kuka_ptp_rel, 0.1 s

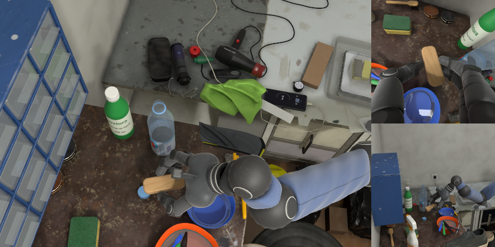R joints 11 37 17 110 48 -102 67, 674 -797 104, 39 -50 -77, -65 -74 15, 34, tips 0 -31 177, 15 22 178, -15 29 177. Torso joints 586. Camera 798 -530 992, -24 -37 -90, -84 55 0

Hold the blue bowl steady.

PTP_REL {A1 -1.83, A2 -0.46, A3 0.75, A4 3.11, A5 -0.17, A6 -1.22, A7 -0.57}
GRIP(19.3)
